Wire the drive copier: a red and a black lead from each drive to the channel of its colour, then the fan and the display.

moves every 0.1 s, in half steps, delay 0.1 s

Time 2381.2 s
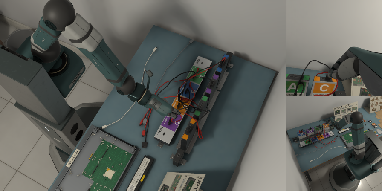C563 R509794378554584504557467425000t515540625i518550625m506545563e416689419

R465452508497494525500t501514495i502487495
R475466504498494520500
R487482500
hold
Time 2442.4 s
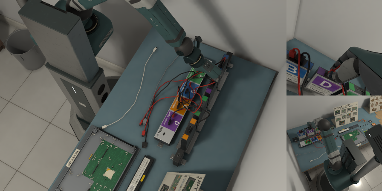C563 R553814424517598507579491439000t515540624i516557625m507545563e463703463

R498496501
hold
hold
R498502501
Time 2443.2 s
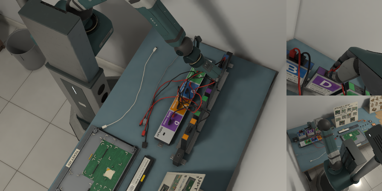C563 R553814424517598507579490439000t515540624i516557625m507545563e463703463

hold
R498502501
R498500501
R500498500
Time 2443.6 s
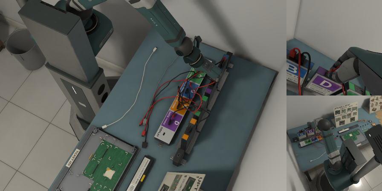C563 R553814424517598507579490439000t514540624i516557625m507545563e463703463

R498496501
hold
hold
R498502501
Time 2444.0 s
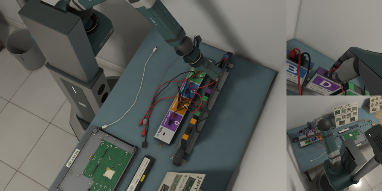C563 R553813424517598507579490439000t514540624i516557625m507545563e463703463

R498504501
R498506501
R498508501
hold
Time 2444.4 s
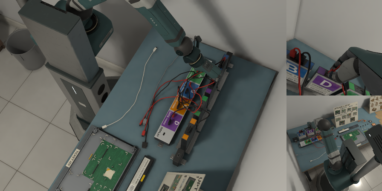C563 R553814424517598507579490439000t514540624i516557625m507545563e463703463

R498506501
hold
hold
R500502500
R500498500
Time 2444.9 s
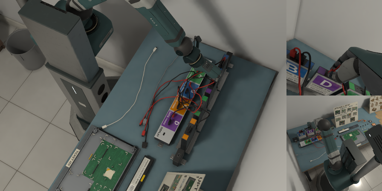C563 R553814424517598507579490439000t514540624i516557625m507545563e463703463

R500496500
R500496500
R502496499
hold
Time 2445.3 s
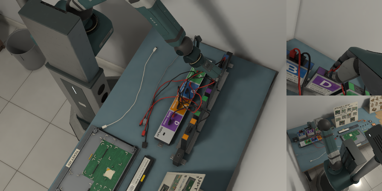C563 R553813424517598507579491439000t514540624i516557625m507545563e463703463

R502500499
R503504500
R501506502
R500508500
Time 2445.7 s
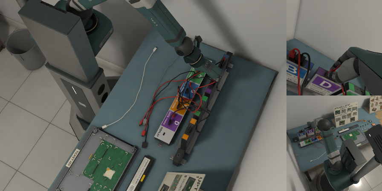C563 R553813424517598507579491439000t514540624i516557625m507545563e463703463

hold
hold
hold
R500502500
R500500500
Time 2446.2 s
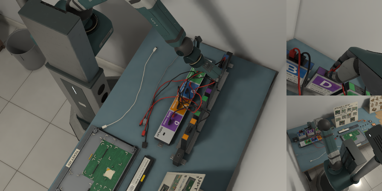C563 R553814424517598507579490439000t514540624i516557625m507545563e463703463

R500498500
R499496498
hold
hold
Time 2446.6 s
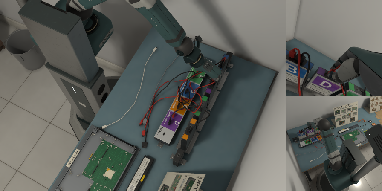C563 R553813424517598507579491439000t514540624i516557625m507545563e463703463

R502502499
R500504500
R500506500
R500508500
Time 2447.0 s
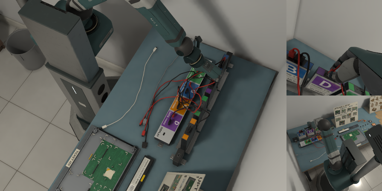C563 R553813423517598507579491439000t514540624i516557625m507545563e463703463

hold
hold
R500502500
R500500500
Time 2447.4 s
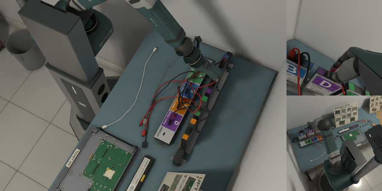C563 R553814423517598507579490439000t515540624i516557625m507545563e463703463

R502498499
R503496500
hold
hold
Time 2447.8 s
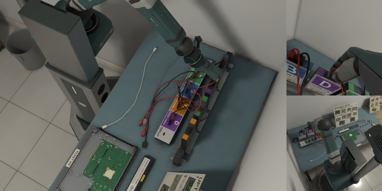C563 R553813423517598507579491439000t515540624i516557625m507545563e463703463

R501502502
R500504500
R500506500
R502508499
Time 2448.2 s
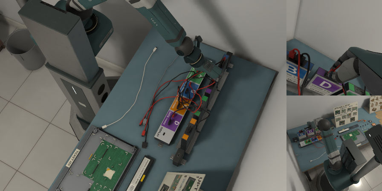C563 R553813424517598507579491439000t515540624i516557625m507545563e464703463

hold
R500506500
hold
hold
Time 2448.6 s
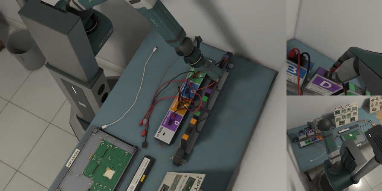C563 R553814424517598507579490439000t515540624i516557625m507545563e464703463

R502502499
R500500500
R501498502
R501496502
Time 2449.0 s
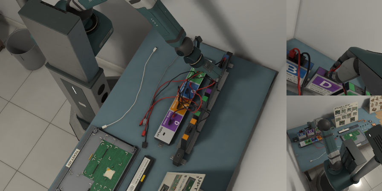C563 R553814424517598507579491439000t515540624i516557625m507545563e463703463

hold
R501500502
hold
R501504502
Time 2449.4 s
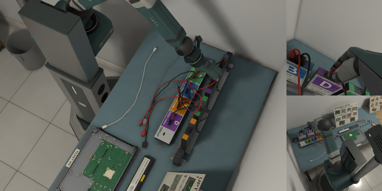C563 R553813424517598507579491439000t515540624i516557625m507545563e463703463

R500506500
R500508500
hold
hold
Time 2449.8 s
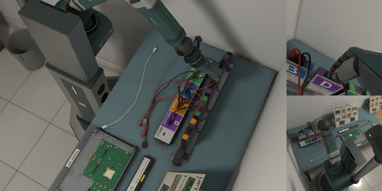C563 R553814424517598507579490439000t515540624i516557625m507545563e464703463

R503506500497496503500t503522491i504478490
R504506502493490503500t504526488i505474487
R503506503491488505500t504527488
R501506504493492503500
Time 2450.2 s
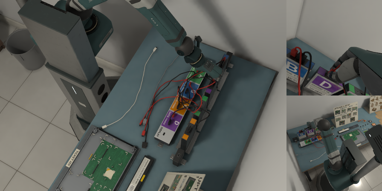C563 R553814424515599504582490444000t515540624i516556625m507545563e464703463

R498506501500500500500
R499506498504506499500
R497506497507510497500
R499506496507510497500
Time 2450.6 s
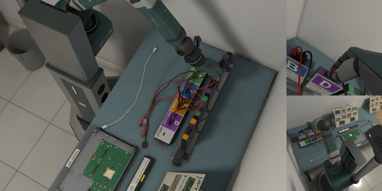C563 R553814424516599505581490442000t515540624i516556625m507545563e464703463

R502506499503502500500
R503506500497496503500
R501506502497494503500
hold
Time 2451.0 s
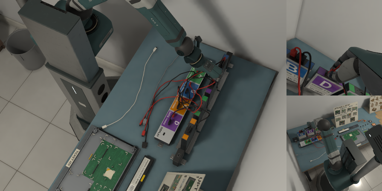C563 R553814424516599505581490442000t514540624i516556625m507545563e464703463

R500506500498498501500
hold
hold
R501506502498496501500t504529486i505472485
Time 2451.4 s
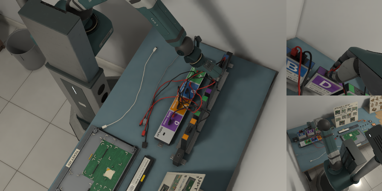C563 R553814424515599505581490443000t515540624i516556625m507545563e464703463

R503508500494494502500t505530485i506471484
R501508502495494504500
R500508503497496503500
R498510501502502499500
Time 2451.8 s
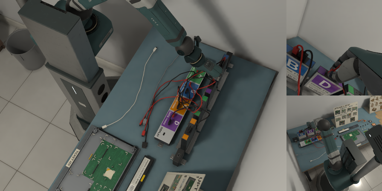C563 R553814424514599502584489446000t515540624i516556625m507545563e464703463

R497510500506508498500
R497510497510512497500
R499510496507510497500
R499510498
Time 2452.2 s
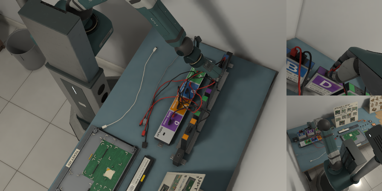C563 R553814424517598506579490440000t514540624i516556625m507545563e464703463

R501512502497496503500
hold
R501512502498496504500
hold
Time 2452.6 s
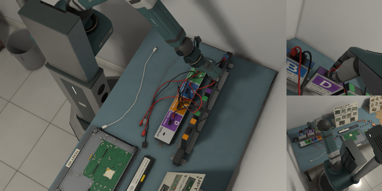C563 R553814424516599505581490442000t514540624i516556625m507545563e464703463

hold
R500514500498498501500t505532484i506469483
R501514502t505533483i506468482
R501514502498496501500
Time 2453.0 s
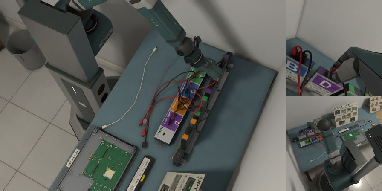C563 R553814424516599504582489443000t514540624i517556625m507545563e464704463

R501516502i506468482
R498516501501500502500
R497514500503504500500
R499514498504506499500
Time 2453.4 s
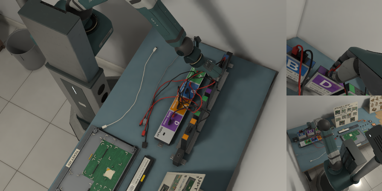C563 R553814424516599504582489443000t514540624i517556625m507545563e464704463

R499516498504504499500
R500516500
R501516502500498503500
hold
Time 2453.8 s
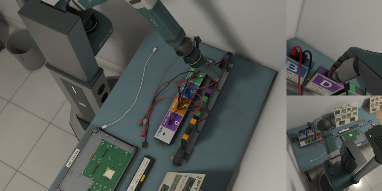C563 R553815424517599505581489442000t514540624i517556625m507545563e464704463

R500518500500498503500
hold
hold
R500518500498498501500t506535481i506466480
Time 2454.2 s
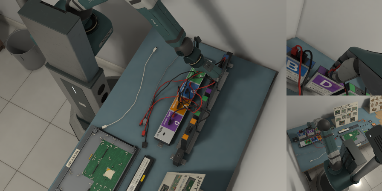C563 R553815424516599504581489443000t514540624i517556625m507545563e464704463

Rt506536480i507465479
R501520502500498503500
R501520502500498503500
R500522500501500502500
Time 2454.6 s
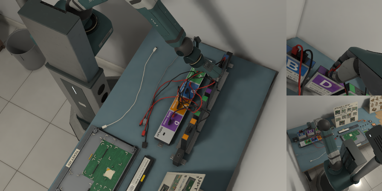C563 R553815424516599503582489444000t514541623i516556625m507545563e464704463

R499522498503504500500
R497522497506504501500
R499518498504504499500
R499518498501502502500
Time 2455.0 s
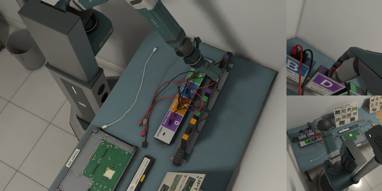C563 R553816424517598505580489442000t514541624i516556625m507545563e465704463

R500518500500498503500
R500520500
R499520498500498503500
hold
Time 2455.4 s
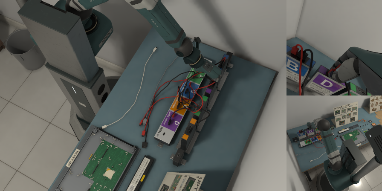C563 R553816424516599504581489443000t514541623i516556625m507545563e465704463

hold
R500516500t506534481i507466480
R500512500t505532484i506469483
R502508499t505530485i505471484
R502506499t505528487i505472486
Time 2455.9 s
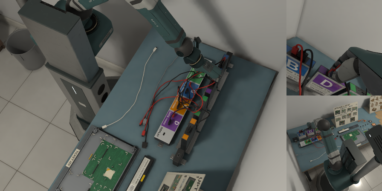C563 R553815424516599504581490443000t514540624i517556625m507545563e464704463

R502502499t505527487i505473486
R502498499t504527488i504474487
R502496499t504526488
R502492499
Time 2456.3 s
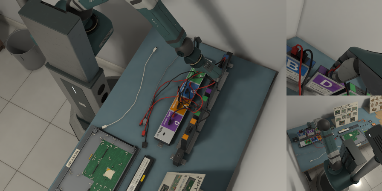C563 R553815424515599505581490443000t514540624i517556625m507545563e464704463

Ri504475488
hold
hold
R500496500t504522490i504478490m499500501
R500500500t502509496i501490496m499500502
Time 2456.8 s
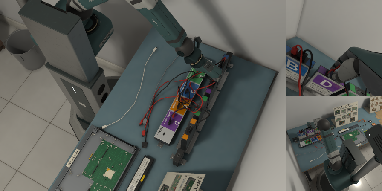C563 R553815424515599505581490443000t514540624i517556625m507545563e464704463

R502500499t502494500i500504500m500499506
R502496499t501489500i499510500m500499510
R503490500498494507500t502488500i499511500m500499510
R504486502497488515500m500500505
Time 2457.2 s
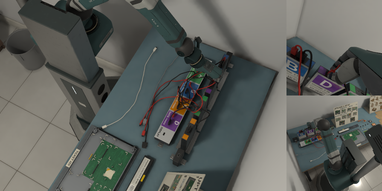C563 R553814424515599504582490443004t515533624i516561625m507544570e464704463

R504482502495484519500t500496500i499503500m500500502
R504482505497484518500t500500501
R503488503i500499500
R501496502
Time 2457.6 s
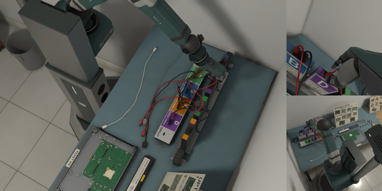C563 R554811424502600503588499452013t515527624i515567625m507544574e464703464

R500500500500500500500t500501500
hold
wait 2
R500482500
R501462502
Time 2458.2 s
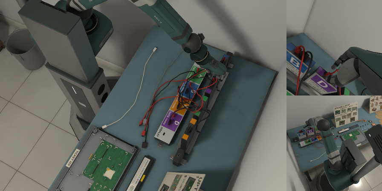C563 R554810424502600503588500452011t515528625i515566625m507544574e463703464

R502442506
R499426508
R488412507
R470410504498498501500
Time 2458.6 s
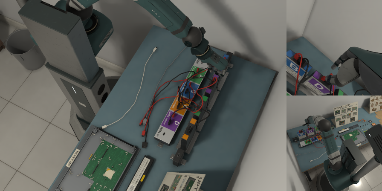C563 R554797425502600503588499452011t515528625i515566625m507544574e457697467

R440432492495498504500
R411464479494500505500t500502500i500497500
R398496472492502506500t500510497i501492498m500500499
R395518469491500505500t500502500i500498500m500500501
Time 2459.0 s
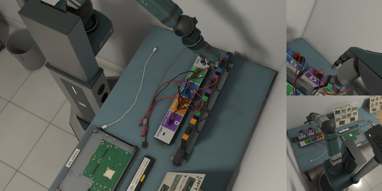C563 R539785423500600499588499453010t515529625i515565625m507544574e443688471

R398532470489500506500t501512497i502490497m500500499
R399540471489500506500t500496501i500504501m500500501
R397546475489500506500t501508498i501492498m500500499
R398550480491500508500t499494502i498505502m500500501
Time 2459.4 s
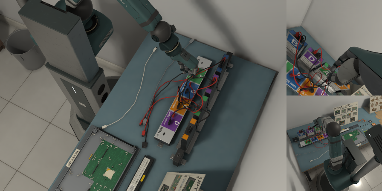C563 R518792417497600491588499453001t516535623i517560624m507544574e435685472

R399548487491500508500
R404544490491500508500
R437526495494500505500
Ri500501500
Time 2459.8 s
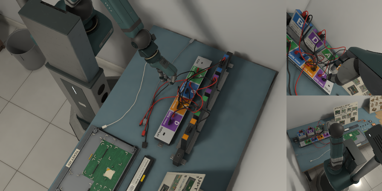C563 R498802415492598484588500453006t515531625i515562625m507544575e430684473

hold
hold
R499500498
hold
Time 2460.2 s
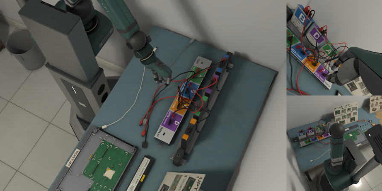C563 R496802414491598484588500453007t515531625i515563625m507544575e430684473

B496500500
B483500500
B468500500
B458500500
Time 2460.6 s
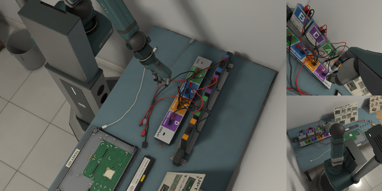C563 R495802411491598484588500453007t515531625i515563625m507544575e427684467

B458500499
B468500499
B484500500
hold
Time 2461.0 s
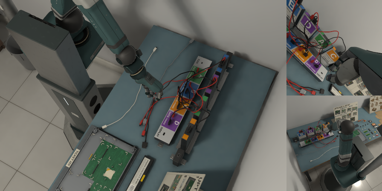C563 R486802396491598484588500452007t515531625i515563625m507544575e420684455

hold
hold
hold
hold
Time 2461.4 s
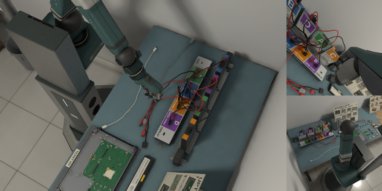C563 R486802397491598484588500452007t515531625i515563625m507544575e420684455

hold
hold
hold
R481536492496498501500
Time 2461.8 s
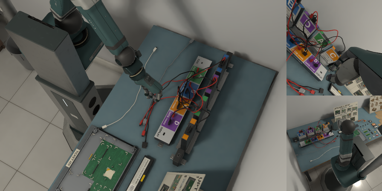C563 R486802397491598484588500452007t515531625i515563625m507544575e420684455

R462574485491498505500
R449590482489496506500
R446588485489496506500
R447588495489498506500
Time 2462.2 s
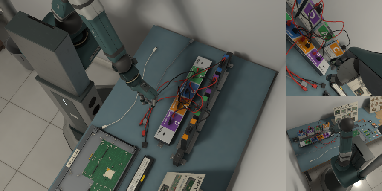C563 R478817394489597478589500454007t515531625i515563625m507544575e428689445

R453588499491498505500
R468584502
R485580507
R496566508
